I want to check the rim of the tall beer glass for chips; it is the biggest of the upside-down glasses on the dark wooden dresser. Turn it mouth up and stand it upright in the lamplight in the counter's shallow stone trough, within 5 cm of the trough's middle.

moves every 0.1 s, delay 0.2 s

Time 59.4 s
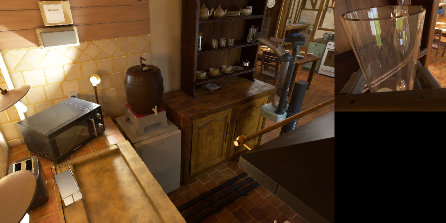C529 R738612889508520598600501491074e785641770

B500504504
B500507507
B500510510
B500513513
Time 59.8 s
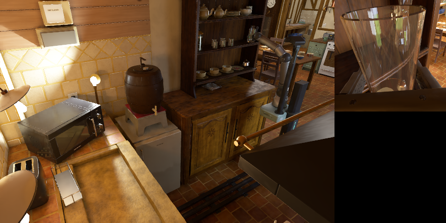C529 R735612888507520598600501492074e783641769

B500516515
B501518518
B501521521
B501524523
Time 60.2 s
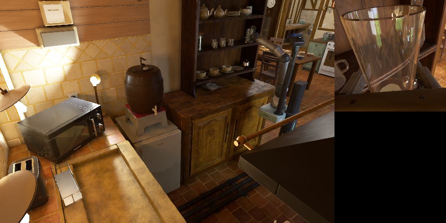C529 R726612882504520598600501496074e779641766

B502528526
B503531528
B504534531
B505537533
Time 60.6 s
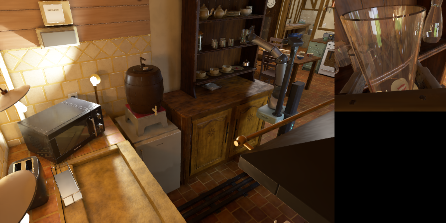C529 R708612870496520598600501504074e770641758

B506540535
B508542537
B510545540
B512549542
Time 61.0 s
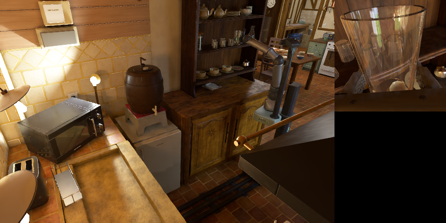C529 R682612852486520597599501514074e757641748

B515551543
B517553545
B519555546
B522558548
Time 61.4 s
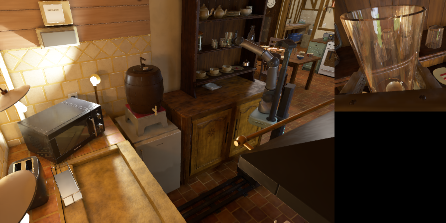C529 R650612827474520594596501527074e739641734

B526559549
B530560550
B532561551
B535561552
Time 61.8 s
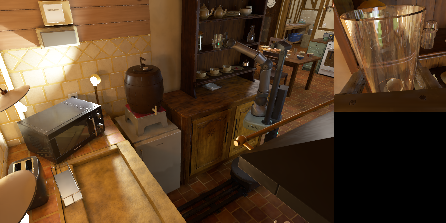C529 R615612796460520589591501541074e717641717

B539560553
B541560554
B544559554
B548557554
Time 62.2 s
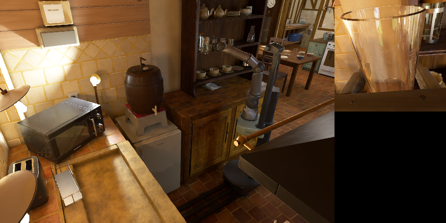C529 R578612760446520582583501555074e693641698

B550556554
B552553554
B554550554
B555548554
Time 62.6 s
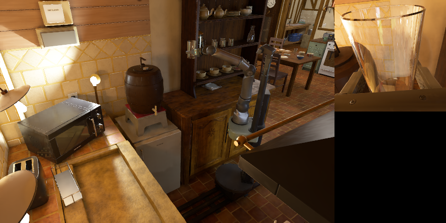C529 R540612715432520570572501570074e661641673

B557545553
B558542553
B558539552
B557535551
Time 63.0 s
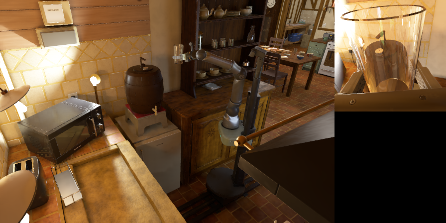C529 R514612681422520559561501579074e643641659

B556531549
B556528548
B555525547
B553522546
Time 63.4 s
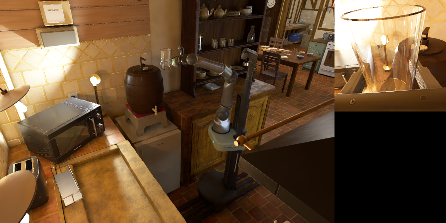C529 R490612644414520547548501588074e620641642

B551519545
B549516543
B546514541
B543511538
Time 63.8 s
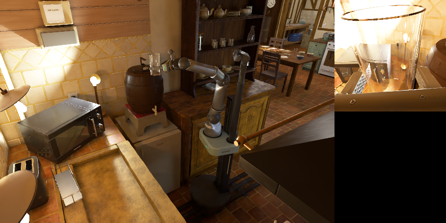C529 R472612612408520534535501594074e601641627

B541509536
B538508535
B535506533
B532504530
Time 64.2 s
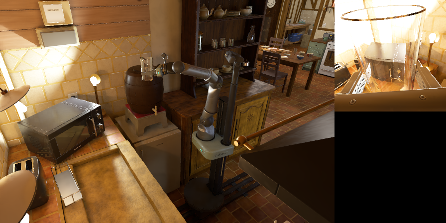C529 R460612587405520523524501597074e587641617

B529503527
B526503525
B523502522
B520501520
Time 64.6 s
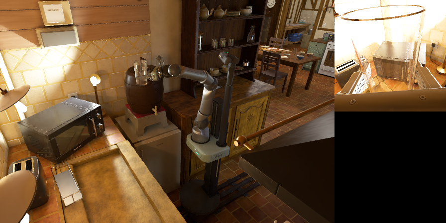C529 R454612569403520514515501599074e577641609

B517500517
B514500514
B511501512
B508500509
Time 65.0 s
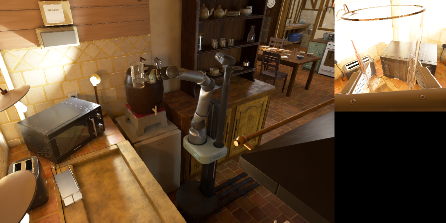C529 R450612557402520509509501600074e570641604

B506499506
hold
hold
hold
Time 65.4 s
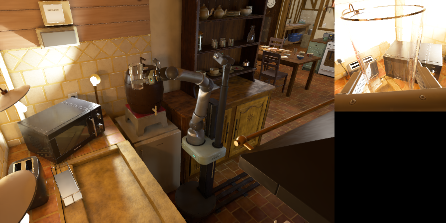C529 R449612553402520506507501600074e568641603

hold
hold
hold
hold
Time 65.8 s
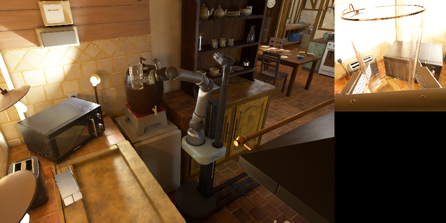C529 R449612553402520506507501600074e568641602

R496506491
R491514480500499500500
R486522469500498500500
R484526463500497500500
R483530461500497500500
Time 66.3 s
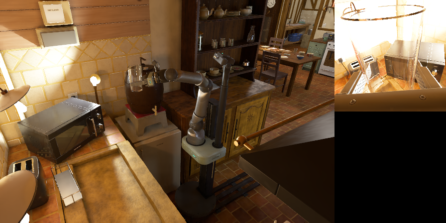C529 R447615549402520506506501600074e566641600

R483532460500497500500
R484533462500497500500
R484533462500497500500
R484534463500497500500
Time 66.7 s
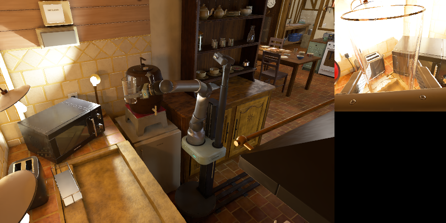C529 R440628532402520502503501600074e562646587

R485535464500497500500e493518468
R486536465500496500500
R486536465500496500500
R486537467500497501500
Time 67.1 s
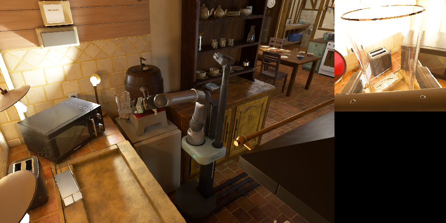C529 R432646514402521498498500600074e558655569

R487538468500497501500
R488540469500497500500
R487541471500497500500
R488541471501497500500
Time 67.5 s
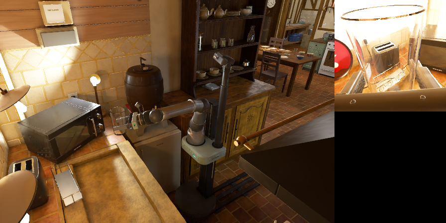C529 R426661501402520494494500600074e554661560

R489542472501497500500e491526477
R489544475500496500500e492528477
R490545476500496500500
R491545478500497500500
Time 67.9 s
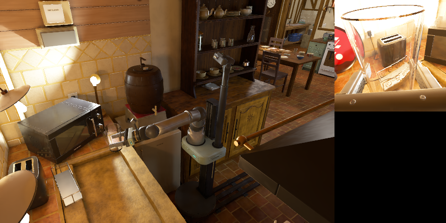C529 R421680488403521490490500599074e549672549

R492546479500497500500
R492548481500497500500
R493547483500497500500
R494548484500497500500
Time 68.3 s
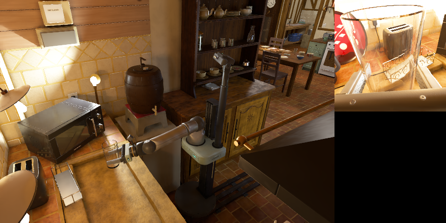C529 R416703477403521484484500599074e545688539

R495550486500496500500
R495551488500496500500
R496550490500497500500
R497550492
